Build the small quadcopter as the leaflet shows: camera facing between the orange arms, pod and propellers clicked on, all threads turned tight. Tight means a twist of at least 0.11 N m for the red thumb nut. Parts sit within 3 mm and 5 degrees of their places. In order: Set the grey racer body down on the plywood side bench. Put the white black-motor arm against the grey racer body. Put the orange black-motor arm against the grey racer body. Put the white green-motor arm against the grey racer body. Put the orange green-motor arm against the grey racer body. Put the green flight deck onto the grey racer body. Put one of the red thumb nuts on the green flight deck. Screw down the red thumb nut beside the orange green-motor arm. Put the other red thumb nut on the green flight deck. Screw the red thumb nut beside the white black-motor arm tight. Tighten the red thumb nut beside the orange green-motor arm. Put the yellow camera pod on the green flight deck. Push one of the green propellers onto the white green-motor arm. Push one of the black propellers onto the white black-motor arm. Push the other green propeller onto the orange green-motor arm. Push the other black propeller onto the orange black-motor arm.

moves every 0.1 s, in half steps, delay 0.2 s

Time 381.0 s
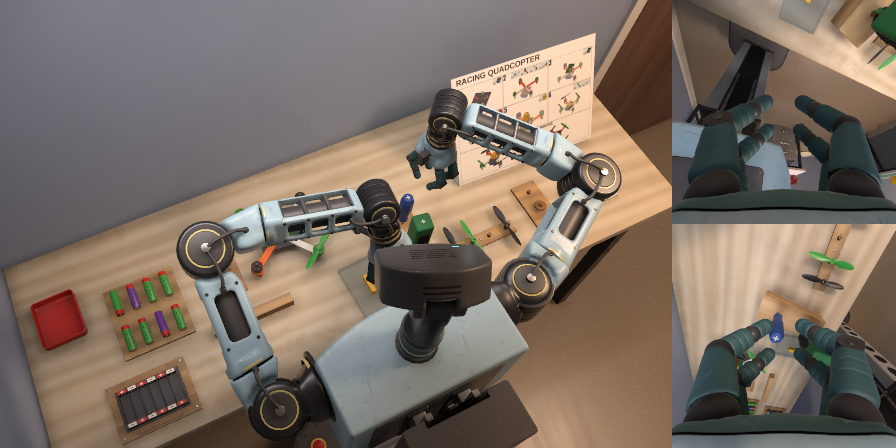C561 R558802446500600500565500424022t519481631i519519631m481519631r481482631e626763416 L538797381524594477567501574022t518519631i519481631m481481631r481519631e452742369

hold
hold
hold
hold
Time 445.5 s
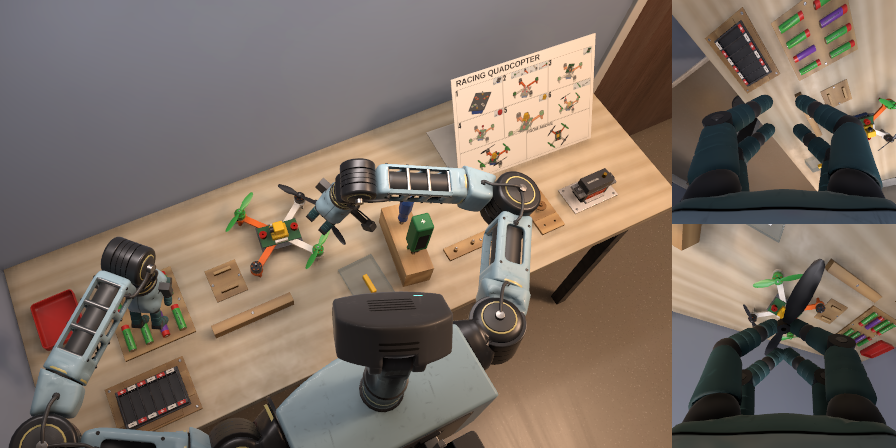C561 R490807420471594518445499417007t519488631i519512631m481505631r481494630e584770410 L417801367500600500509500600022t519519631i519481631m481482631r481519631e398751293

R378568485500458504500
R384576484500456504500
R396586486498454505500
R408596487498454505500
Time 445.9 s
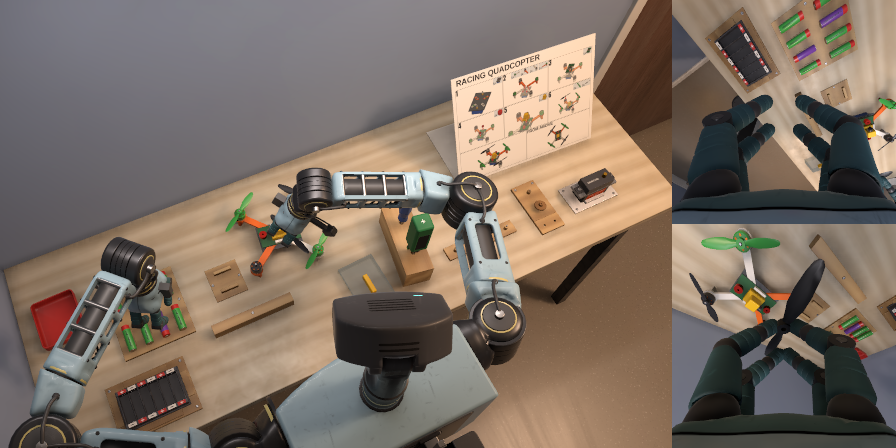C561 R472817418468594511463498407007t519488631i519512631m481505631r481494630e566774410 L417801367500600500509500600022t519519631i519481631m481482631r481519631e398751293

R426608490500460504500
R446614495500466504500
R468604496502478504500
R487584499501488502500
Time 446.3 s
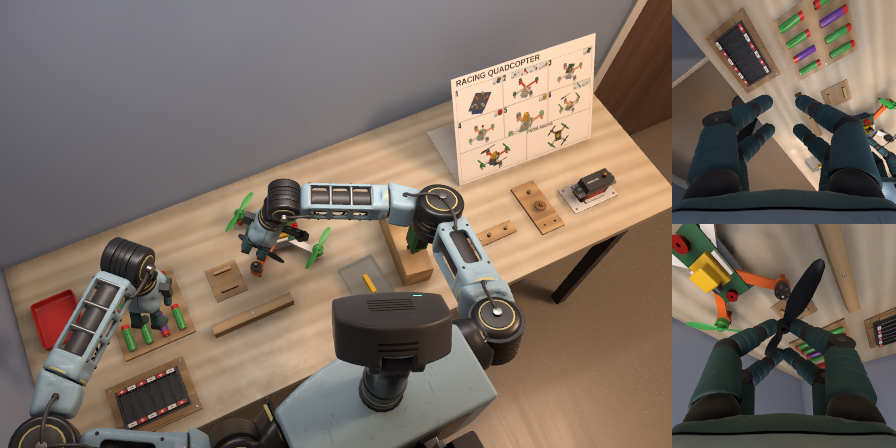C561 R458834416465594501486496401007t519488631i519512631m481505631r481494630e553782407 L417801367500600500509500600022t519519631i519481631m481482631r481519631e398751293

R497552499
R502526499
hold
hold
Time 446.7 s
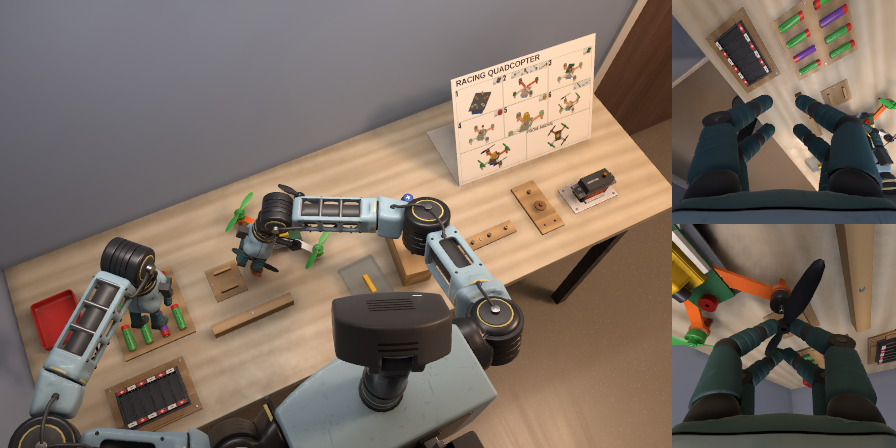C561 R455846416465594499491496400007t519488631i519512631m481505631r481494630e551787404 L417801367500600500509500600022t519519631i519481631m481482631r481519631e398751293

hold
R503508501
R503516501501498502500
R503516501
hold
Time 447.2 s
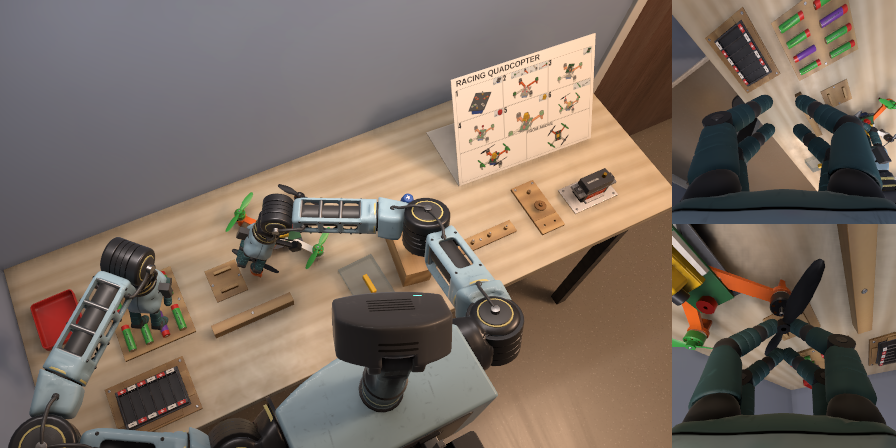C561 R455846416464593499491496400007t519488631i519512631m481505631r481494630e551787404 L417801367500600500509500600022t519519631i519481631m481482631r481519631e398751293

R504504500500500500500
hold
hold
hold
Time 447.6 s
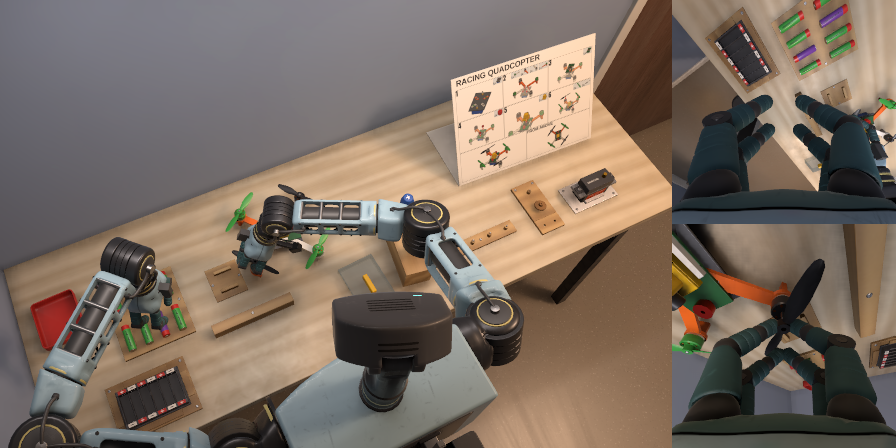C561 R455848416464593499492496400007t519488631i519512631m481505631r481494630e551788404 L417801367500600500509500600022t519519631i519481631m481482631r481519631e398751293

hold
R504500498
R504504498
R504508498
R504510498
R504510498
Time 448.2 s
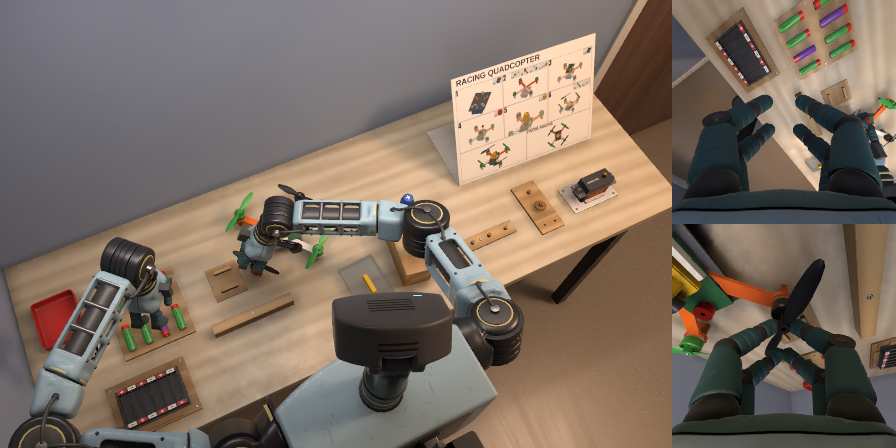C561 R456849416464593499492496400007t519488631i519512631m481505631r481494630e551788404 L417801367500600500509500600022t519519631i519481631m481482631r481519631e398751293

hold
hold
hold
Rt500508497i500486494m500489494r500511495
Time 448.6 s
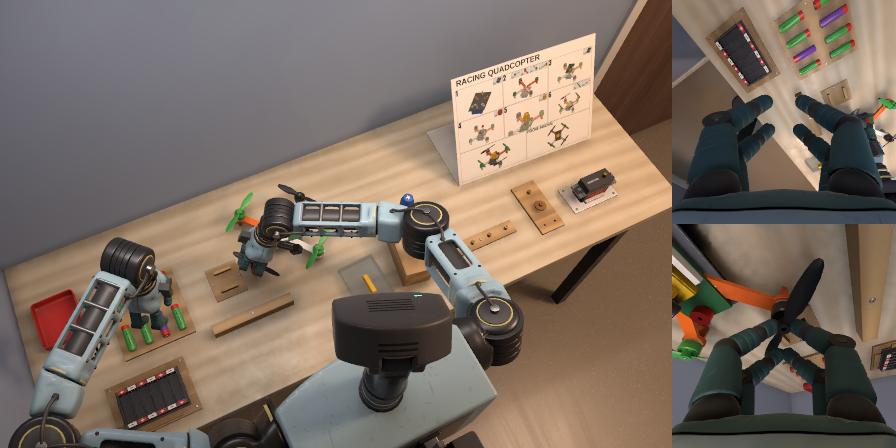C561 R456850416464593499492496400007t519488631i519512631m481505631r481494630e551789404 L417801367500600500509500600022t519519631i519481631m481482631r481519631e398751293

Rt500503499i500495498m500496498r500504498
Rt500499500i500501500m500501500r500499500
R502500499t500497500i500503500m500503500r500497500
Rt500495500i500505500m500505500r500495500
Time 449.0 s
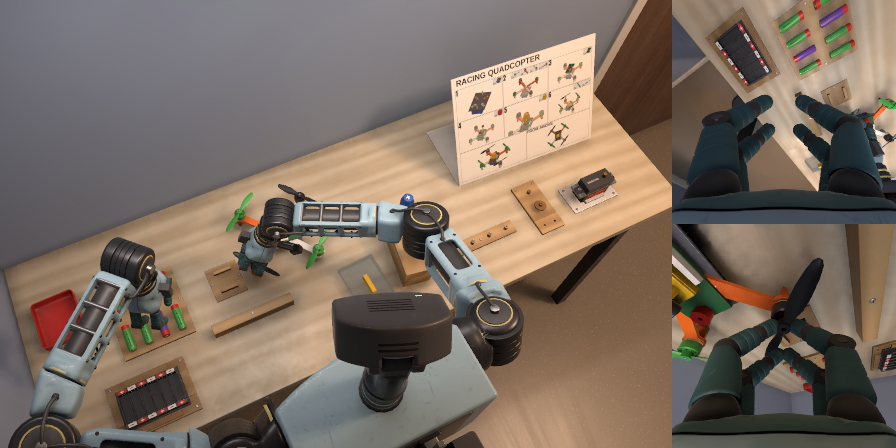C561 R456851416464593499492496400009t518487631i519513631m481506631r481493631e551789404 L417801367500600500509500600022t519519631i519481631m481482631r481519631e398751293

Rt500493500i500506499m500510500r500491500
Rt500496500i500504499m500510500
Rt500499500i500501499
hold
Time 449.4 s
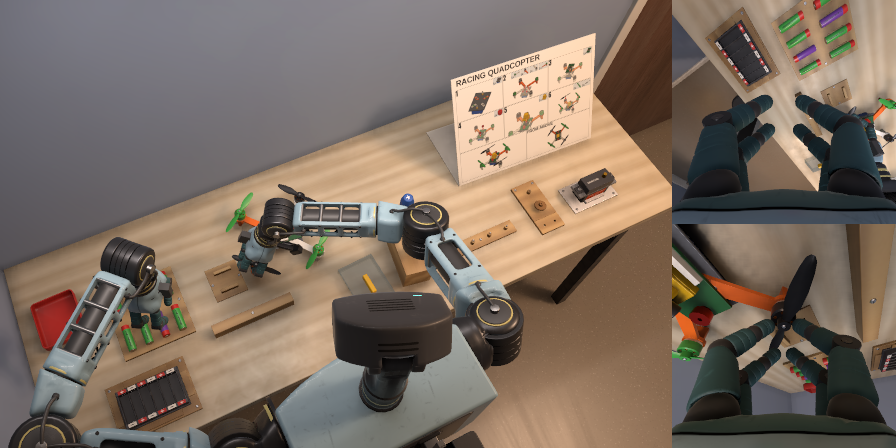C561 R456851416464593499492496400021t518481631i519518631m481513631r481486631e551789403 L417801367500600500509500600022t519519631i519481631m481482631r481519631e398751293

R503494497504502498500i500499500
R501490497507504497500t500501500
R501484497509502496500
R502482499506502498500
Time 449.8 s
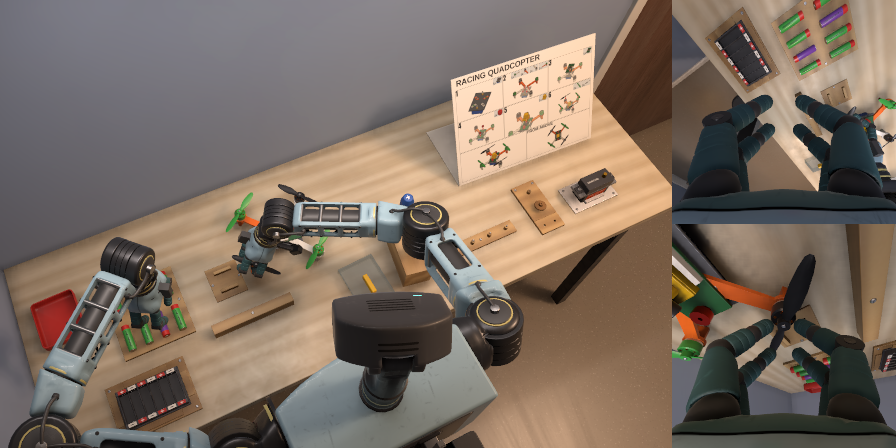C561 R456850416465594501491498400019t518482631i519518631m481517631r481483631e550788404 L417801367500600500509500600022t519519631i519481631m481482631r481519631e398751293

hold
hold
hold
hold
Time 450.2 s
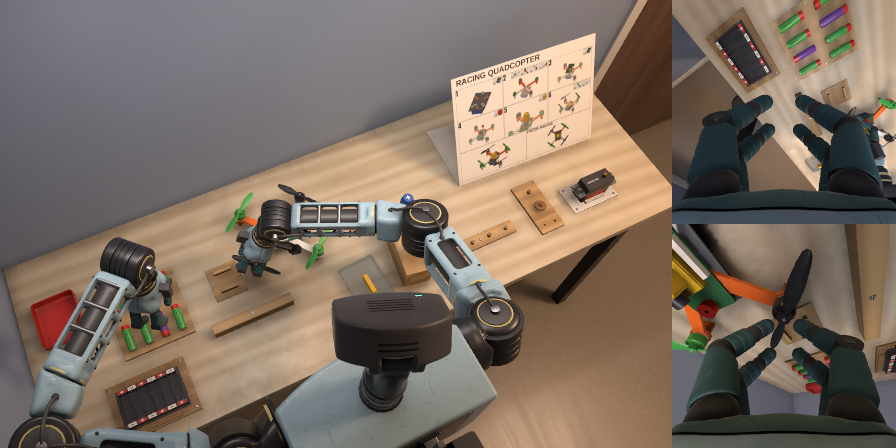C561 R456848416466594503490500400019t518482631i519517631m481517631r481483631e550787404 L417801367500600500509500600022t519519631i519481631m481482631r481519631e398751293

Rt500504500i500496500m500495500r500504500
hold
Rt500504500r500504500
Rt500504500i500496500m500495500r500504500
Rt500504500i500496500m500495500r500504500
Rt500504500i500496500r500504500
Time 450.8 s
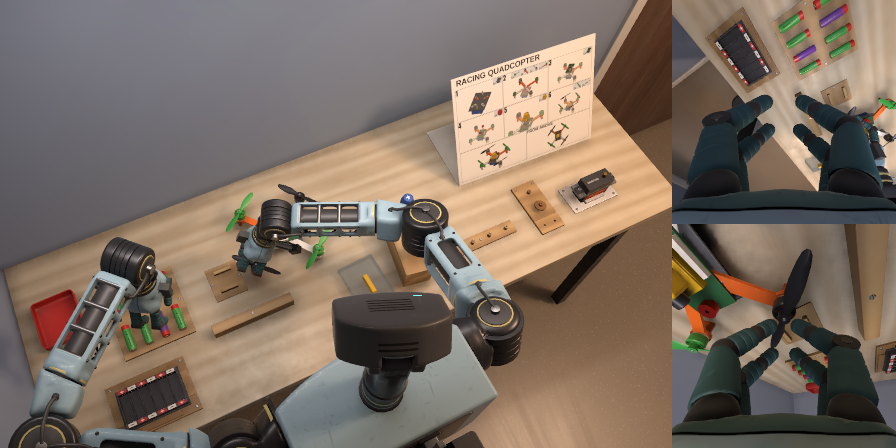C561 R456848416466594503490500400011t518486631i519514631m481513631r481487631e550787404 L417801367500600500509500600022t519519631i519481631m481482631r481519631e398751293

Rt500504500i500496500m500495500r500504500
Rt500504500i500496500m500495500r500504500
Rt500504500i500496500r500504500
Rt500504500i500496500m500497500r500504500
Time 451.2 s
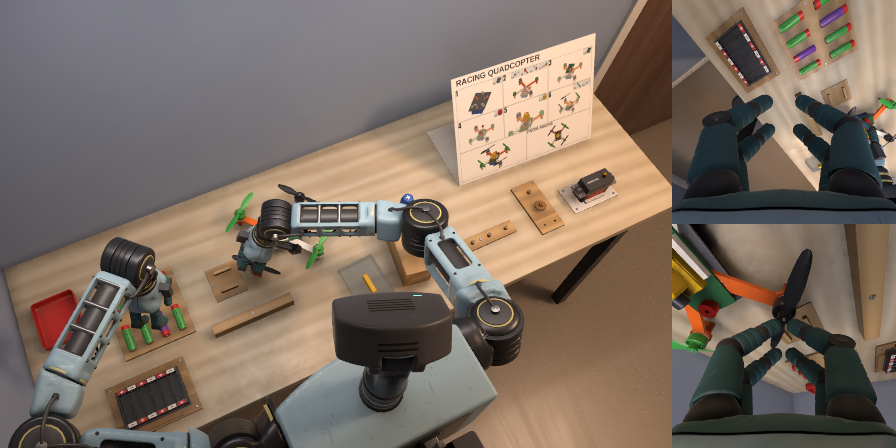C561 R456848416466594503490500400001t518492631i519509631m481507631r481491631e550787404 L417801367500600500509500600022t519519631i519481631m481482631r481519631e398751293

R504502498t500501500i500498500m500499500r500502500
R504508498t500508496i500489495m500487494r500512494
R504514498t500511494i500483491m500481490r500518491
R502520499
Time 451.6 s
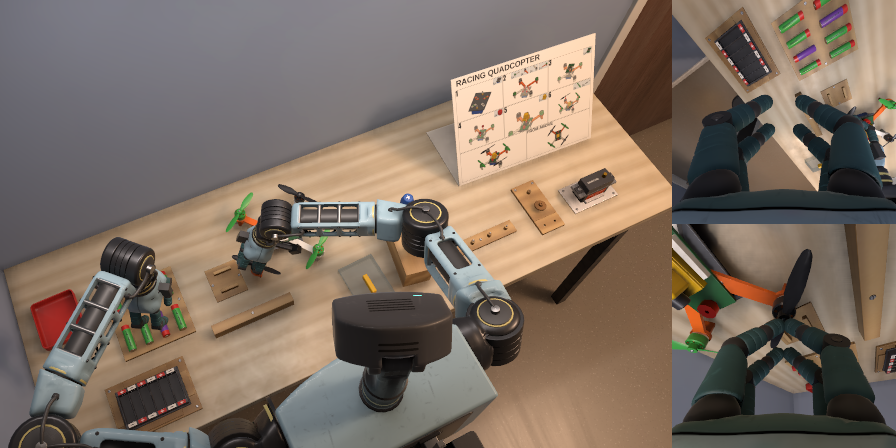C561 R456849416466594503490500400000t518494631i519507631m481506631r481493631e550787404 L417801367500600500509500600022t519519631i519481631m481482631r481519631e398751293

R504528498t500520488i500470480m500470479r500530480
R502534499t500529480i500460467m500460465r500540466
R502532499
R502520499
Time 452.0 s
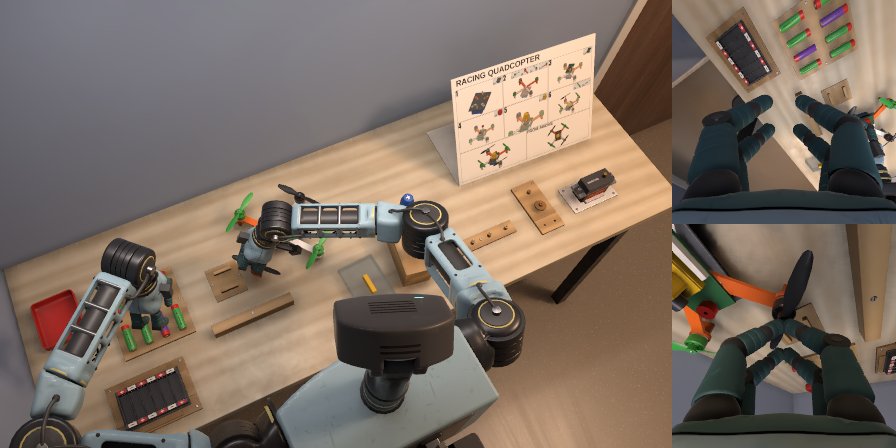C561 R456849416466594504490501400000t518494630i519506630m481504631r481495631e549788404 L418801366500600501509499600022t519519631i519481631m481482631r481519631e398750293

R502510499
R502500499
R504496498
hold
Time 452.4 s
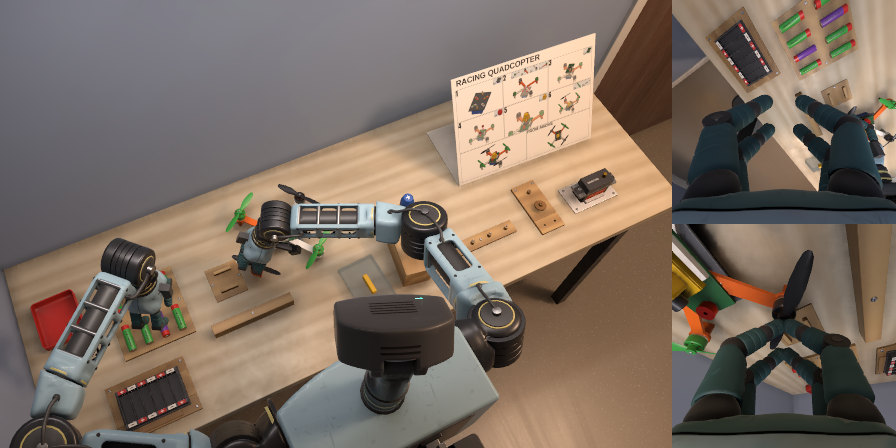C561 R456849416467594503490500400000t518494630i519507630m481504631r481495631e549788404 L417802367500600500509500600022t519519631i519481631m481482631r481519631e398751293

hold
Rt500524485i500465474m500466473r500534474
Ri500466475m500466474r500533475
Rt500526483i500463471m500463470r500536471
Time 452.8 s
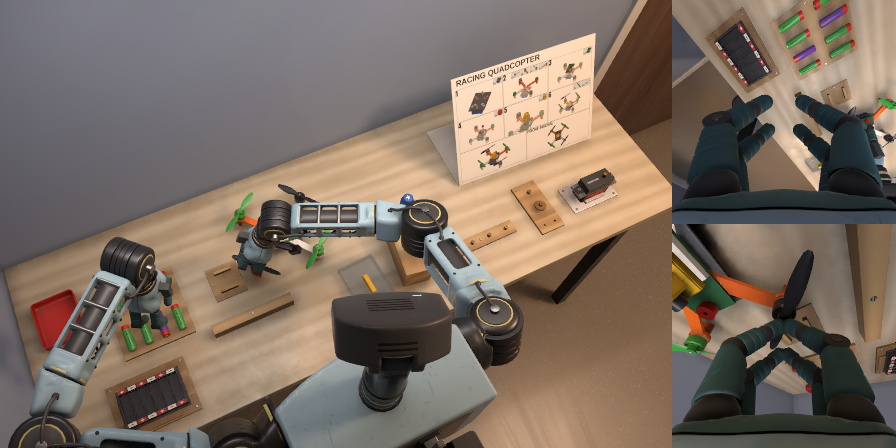C561 R456849416466594503490500400000t518494630i519507630m481504631r481495631e550788404 L417801367500600500509500600022t519519631i519481631m481482631r481519631e398751293

Rt500527482i500462470m500462468r500537469
Rt500519488i500471480m500472479r500528480
Rt500502497i500492494m500494494r500507494
Rt500489500i500509500m500512500r500489500
Rt500487501i500513501m500513501r500488501
Rt500487502i500515502
Rt500494501i500508501m500507501r500493501
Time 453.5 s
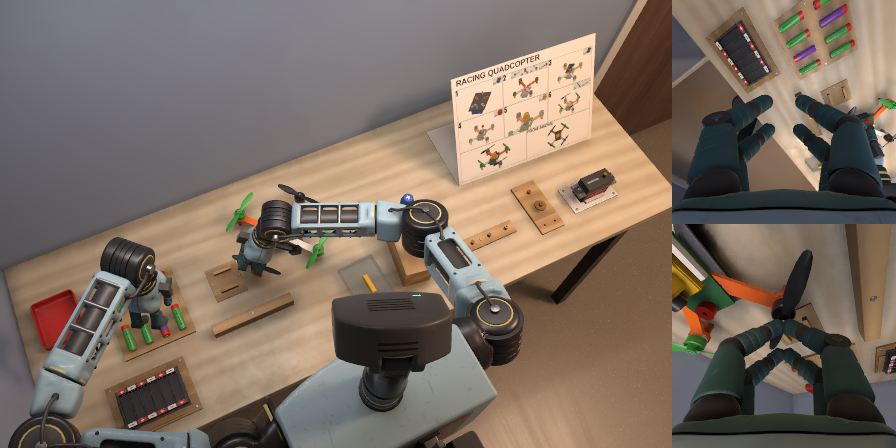C561 R456849416466594503490500400001t518490629i519508629m481508630r481491630e550787404 L417801367500600500509500600022t519519631i519481631m481482631r481519631e398751293

Rt500499500
hold
R502504499
R502510499
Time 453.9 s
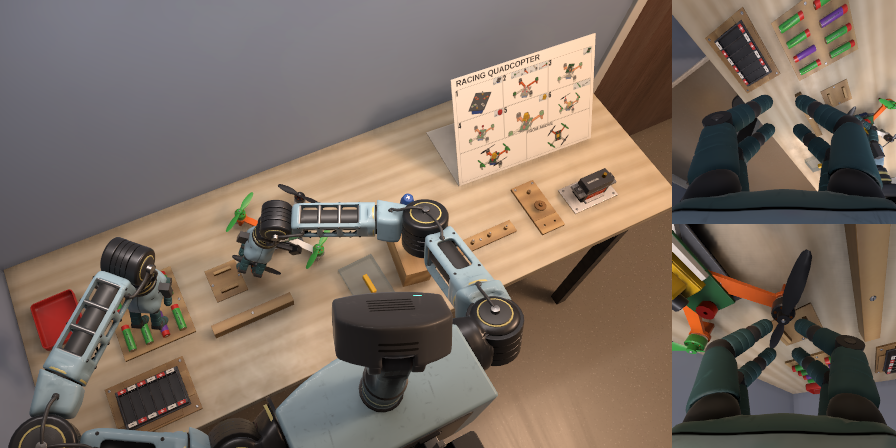C561 R456849416466594503490500400021t518481631i519519631m481517631r481482631e550787404 L417801367500600500509500600022t519519631i519481631m481482631r481519631e398751293

R504512498
R504510498
R504506498
hold
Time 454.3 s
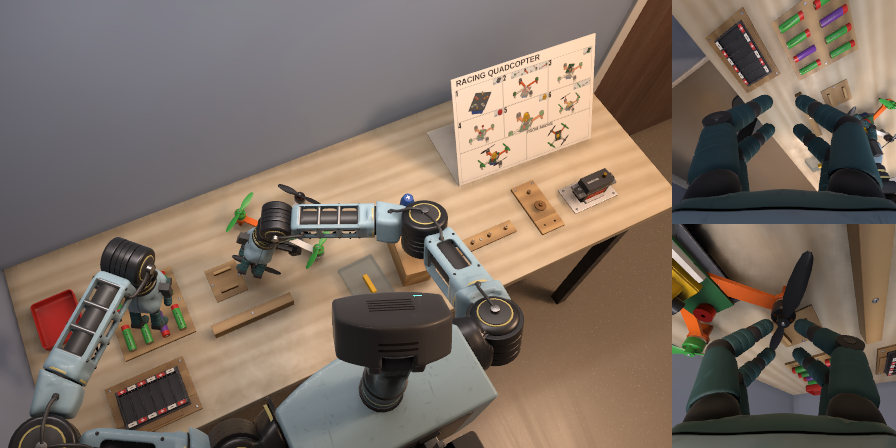C561 R456850416466594503490500400021t518482631i519518631m481518631r481482631e550788404 L417801367500600500509500600022t519519631i519481631m481482631r481519631e398751293

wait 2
Rt500504500i500496500m500495500r500505500
hold
Rt500504500i500496500m500495500
Rt500504500i500496500m500495500r500505500
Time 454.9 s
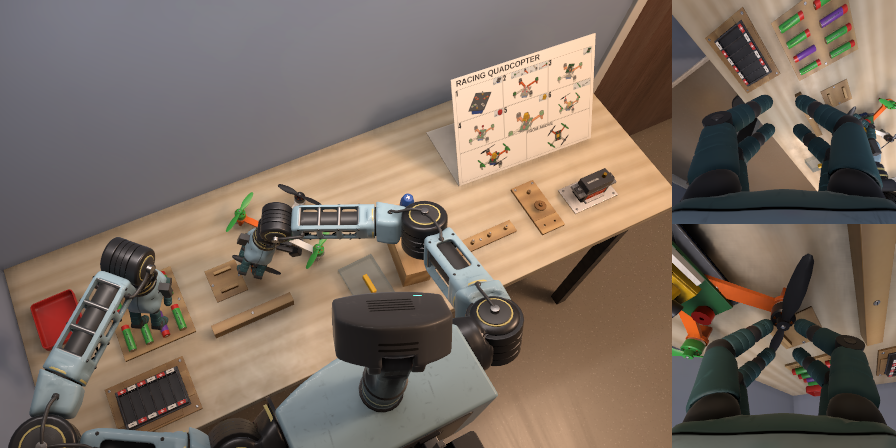C561 R456851416466594503490500400018t518483631i519517631m481516631r481484631e550788403 L417801367500600500509500600022t519519631i519481631m481482631r481519631e398751293

Rt500504500i500496500m500495500r500505500
Rt500499500i500496500m500495500r500505500
Rt500499500i500501500m500495500r500505500
Ri500501500m500495500r500505500
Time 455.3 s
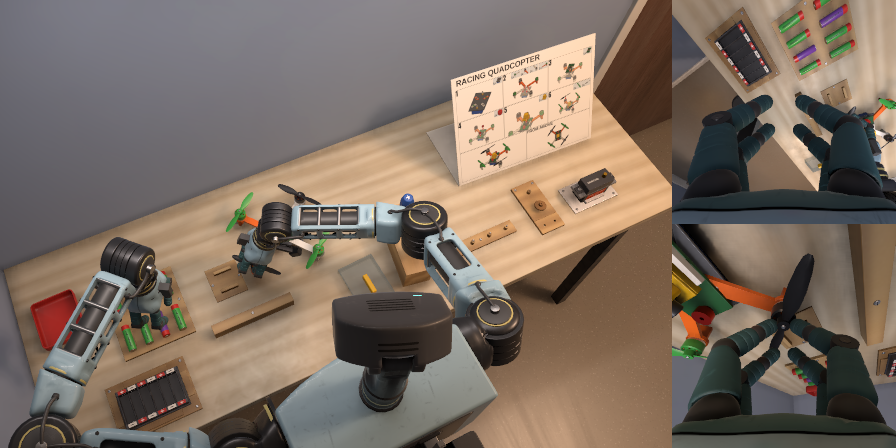C561 R456851416466594503490500400010t518487631i519513631m481510631r481489631e550788403 L417801367500600500509500600022t519519631i519481631m481482631r481519631e398751293

Rt500501500i500499500m500498500r500503500
Rt500504499i500493498m500495498r500504498
Rt500508497i500488496m500490495r500509495
Rt500510496i500485494m500487493r500512493
hold
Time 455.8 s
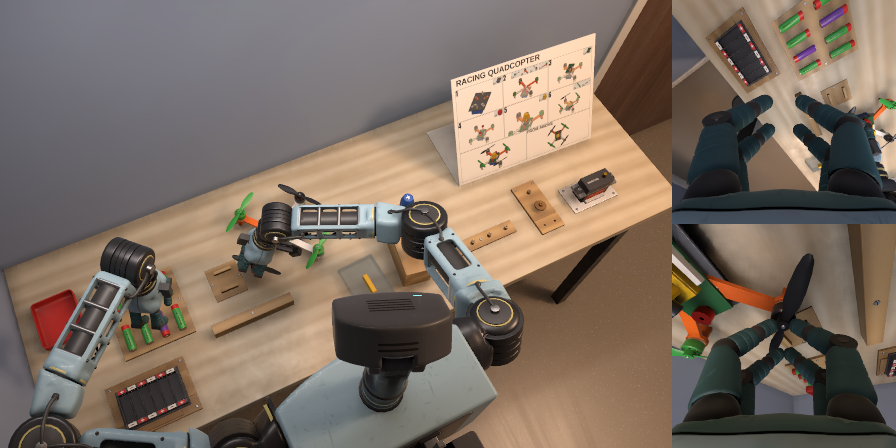C561 R456851416466594503490500400009t518487631i519512631m481505630r481494630e550788403 L417801367500600500509500600022t519519631i519481631m481482631r481519631e398751293

R502494499
R502490499r500511495
hold
hold
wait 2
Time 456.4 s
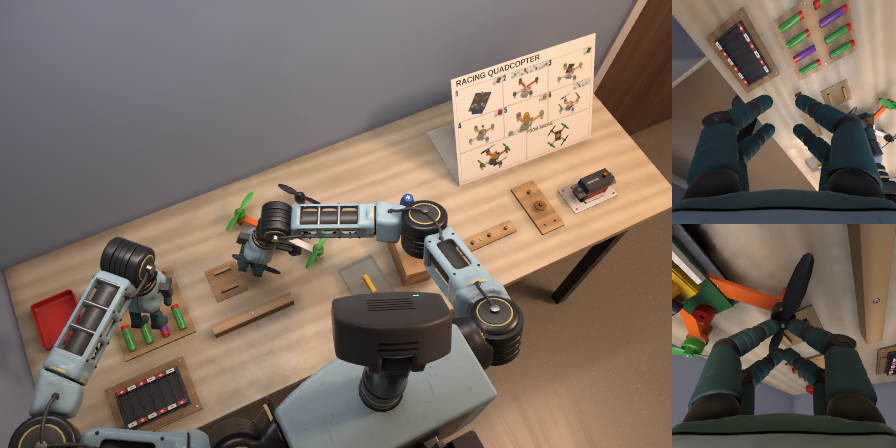C561 R456850416466594503490500400008t518487631i519511631m481505630r481494630e550788404 L417801367500600500509500600022t519519631i519481631m481482631r481519631e398751293

R503500497
R504504498
R504506498
hold
hold
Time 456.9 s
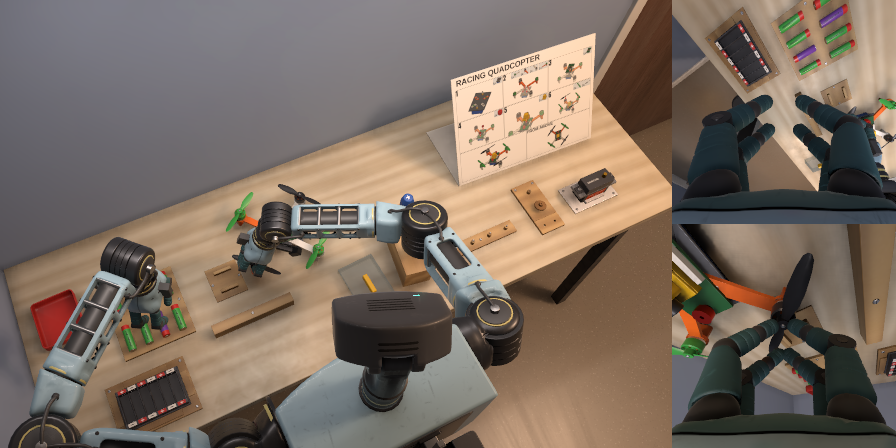C561 R456851416466594503490500400008t518487631i519511631m481505630r481494630e550788403 L417801367500600500509500600022t519519631i519481631m481482631r481519631e398751293

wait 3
Rt500504499i500493498m500494498r500506498
Rt500499500i500499500m500501500r500501500
Rt500498500i500502500m500502500r500498500
Rt500496500i500504500m500504500r500496500
Rt500493500i500507500m500511500r500490500
Ri500507499m500511500r500490500
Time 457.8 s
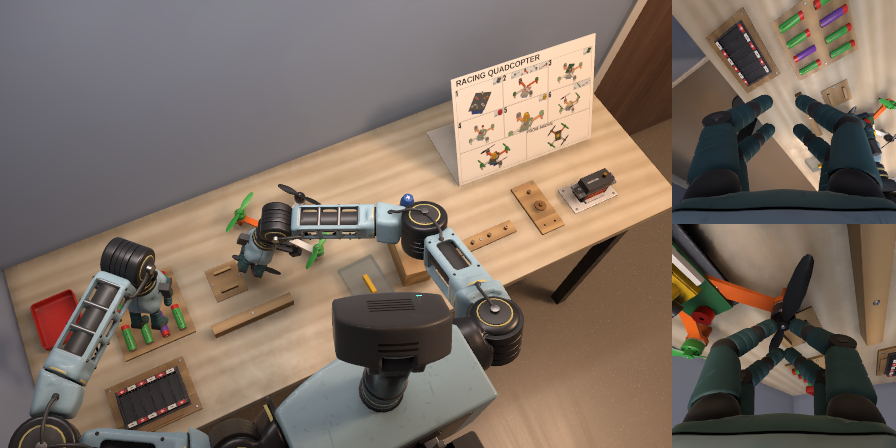C561 R456851416466594503490500400014t518484631i519514631m481508631r481491631e550788403 L417801367500600500509500600022t519519631i519481631m481482631r481519631e398751293

Rt500498500i500504500
Rr500495500
hold
Rm500501500
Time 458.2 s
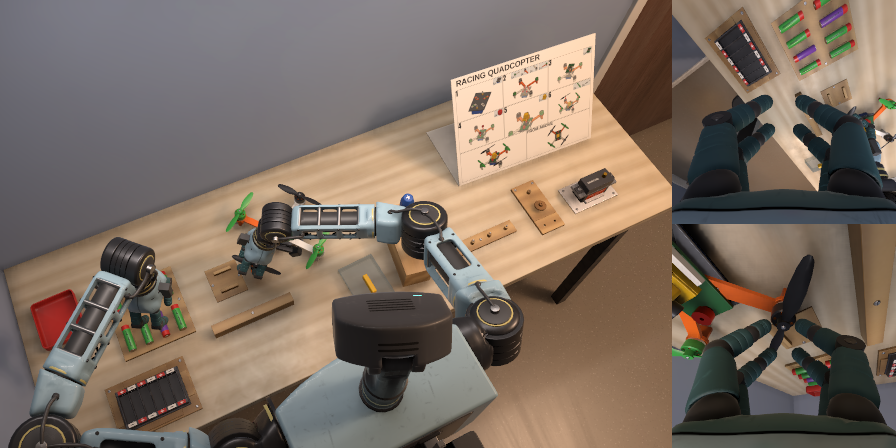C561 R456851416466594503490500400023t518481631i519519631m481518631r481482631e550788403 L417801367500600500509500600022t519519631i519481631m481482631r481519631e398751293

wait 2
R502476499t500491500i500509500m500509500r500491500
R504450498
R511416500499500498500
R524394501499500494500m500504500r500496500
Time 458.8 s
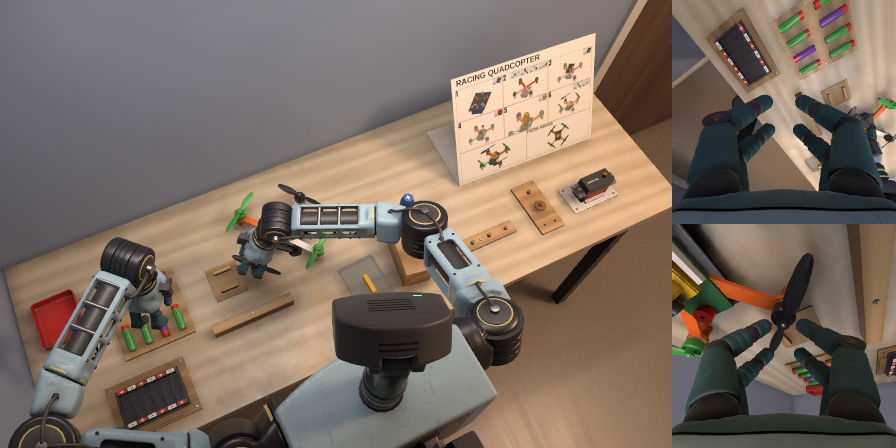C561 R456848416466594504490500400033t518475631i519525631m481524631r481476631e550787404 L417801367500600500509500600022t519519631i519481631m481482631r481519631e398751293

R550384505499500487500m500502500
R576384509498500481500
R601396512496498476500
R619408514495498474500
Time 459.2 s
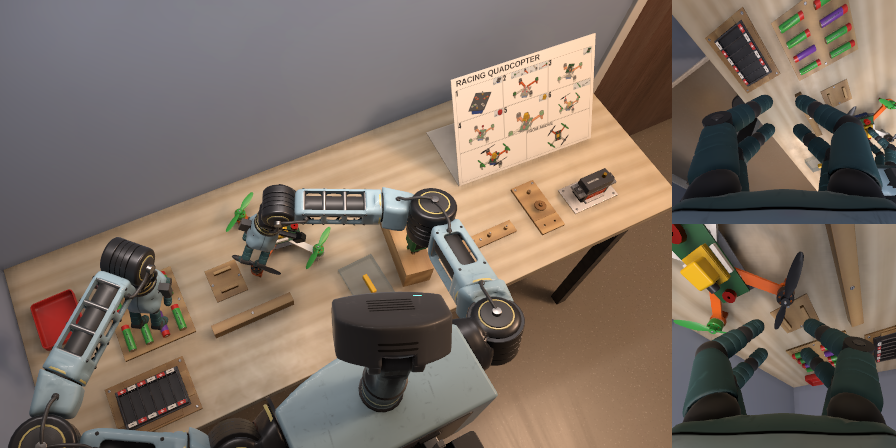C561 R462830417471596503490500401040t518472631i519528631m481528631r481473631e555779408 L417801367500600500509500600022t519519631i519481631m481482631r481519631e398751293

R630422514496498476500
R637432516496500476500
R642442518497500477500
R647450518498500479500
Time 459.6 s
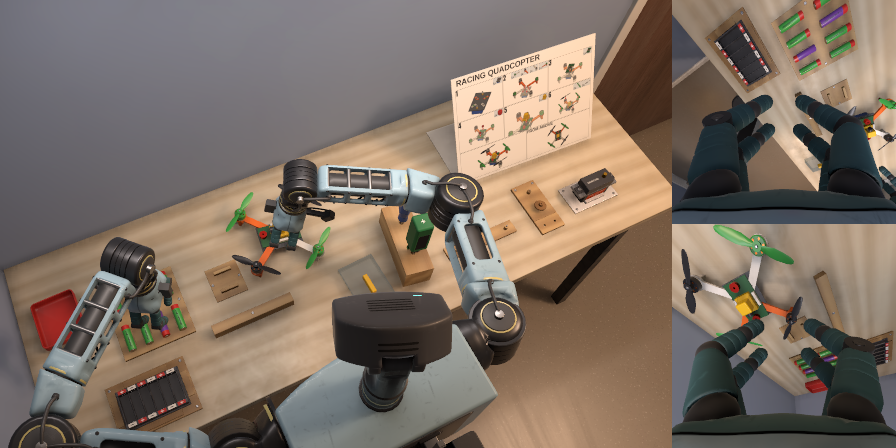C561 R485815420485599501490500400040t518472631i519528631m481528631r481472631e567772411 L417801367500600500509500600022t519519631i519481631m481482631r481519631e398751293

R649454517498500481500e603474493
R650460516497500484500e607476485
R653464517498500486500e614478476
R653468517497500488500
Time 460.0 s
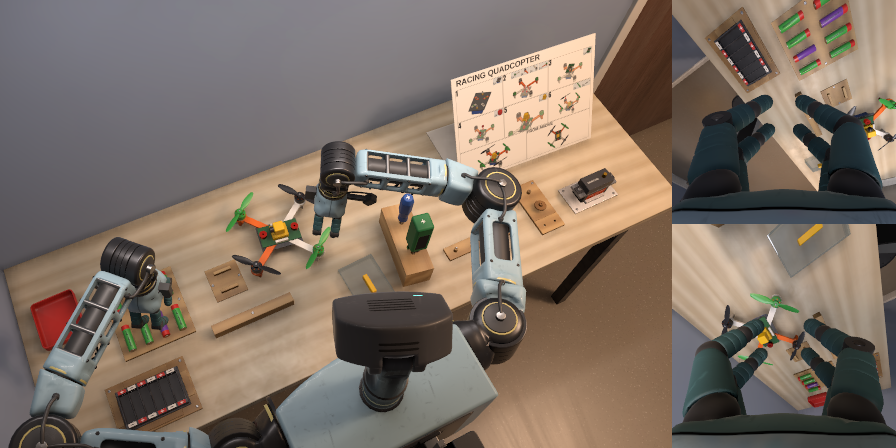C561 R510808423495600501490501400040t518472631i519528631m481528631r481472631e585767410 L417801367500600500509500600022t519519631i519481631m481482631r481519631e398751293

R651470518
R644472517497500493500
R625478514
R598484510
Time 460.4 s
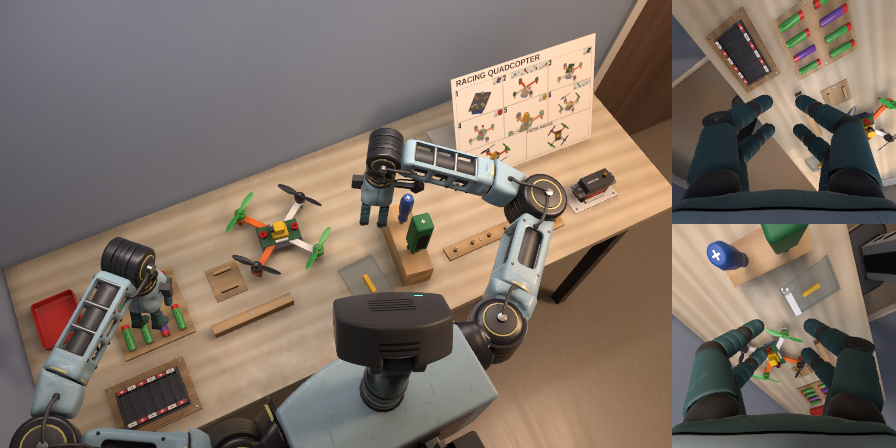C561 R534803426498600500490500400040t518472631i519528631m481528631r481472631e604765403 L417801367500600500509500600022t519519631i519481631m481482631r481519631e398751293

R561492505
R529496501
hold
hold
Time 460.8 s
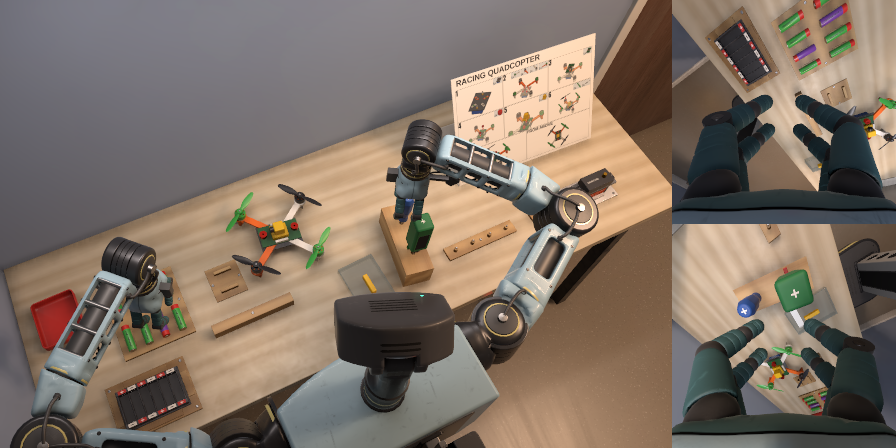C561 R544801427499600499490499400040t518472631i519528631m481528631r481472631e613765398 L418801367500600500509500600022t519519631i519481631m481482631r481519631e398751293

R502500499502500499500
hold
hold
R501498497
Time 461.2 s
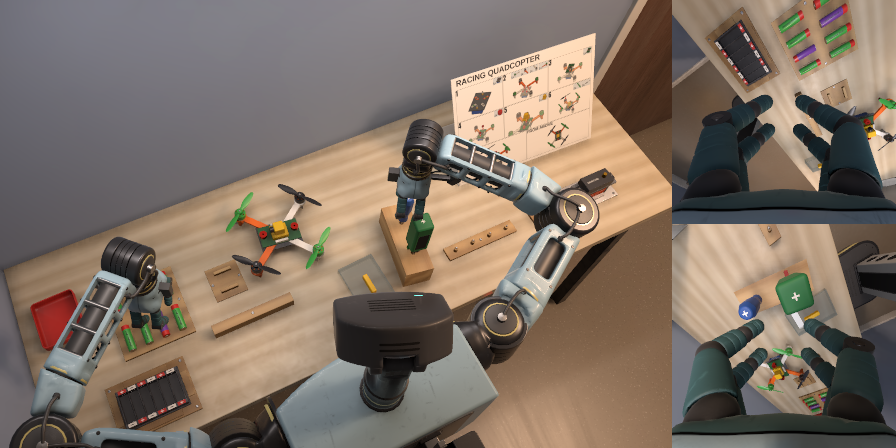C561 R544801427500600500490500400040t518472631i519528631m481528631r481472631e613765398 L417801367500600500509500600022t519519631i519481631m481482631r481519631e398751293

hold
hold
R500498496
hold
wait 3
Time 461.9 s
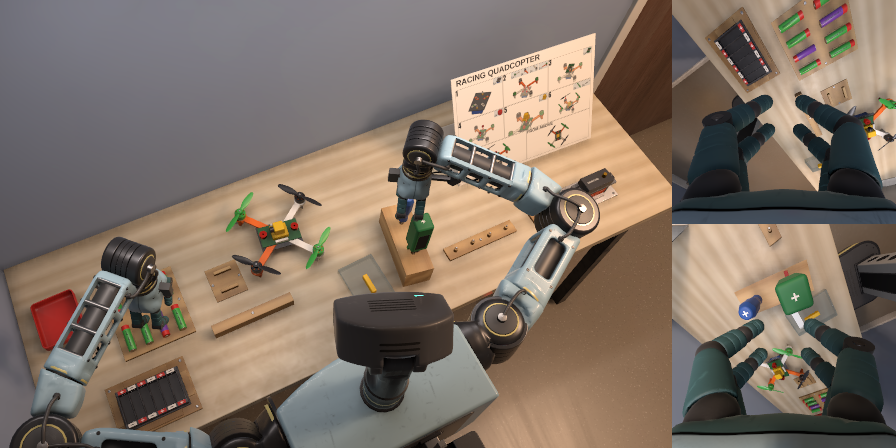C561 R544801427500600500490500400040t518472631i519528631m481528631r481472631e613765397 L417801367500600500509500600022t519519631i519481631m481482631r481519631e398751293

hold
hold
hold
hold
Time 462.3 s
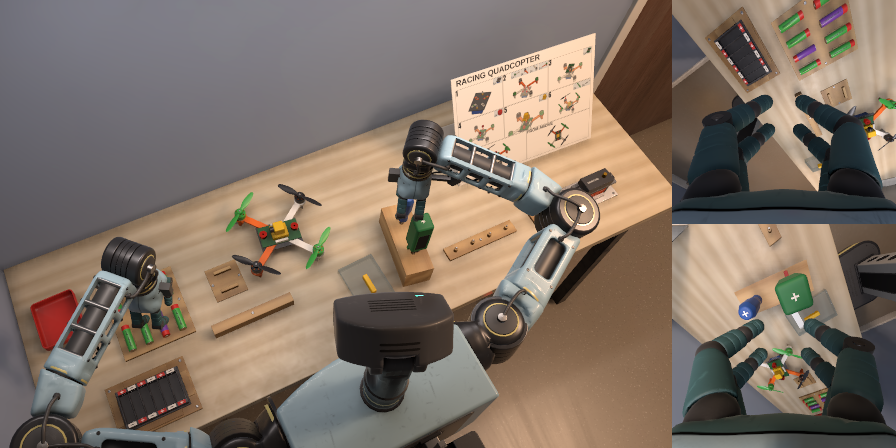C561 R544801427500600500490500400040t518472631i519528631m481528631r481472631e613765397 L417801367500600500509500600022t519519631i519481631m481482631r481519631e398751293

hold
hold
hold
hold
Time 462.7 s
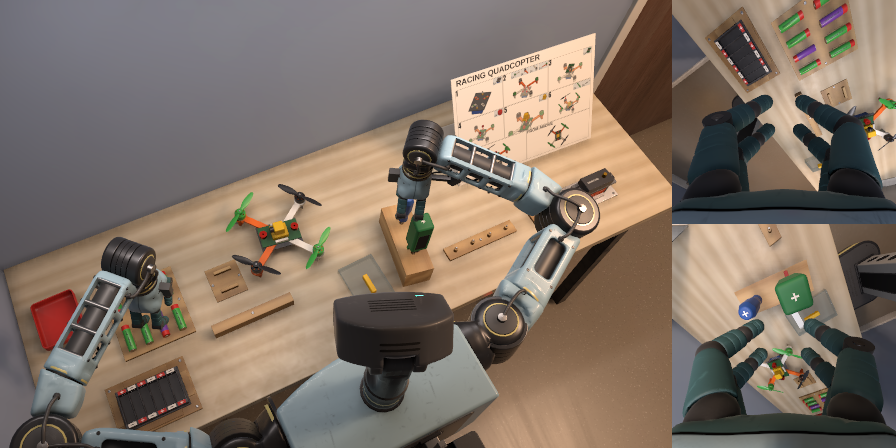C561 R544801427500600500490500400040t518472631i519528631m481528631r481472631e613765397 L417801367500600500509500600022t519519631i519481631m481482631r481519631e398751293

done
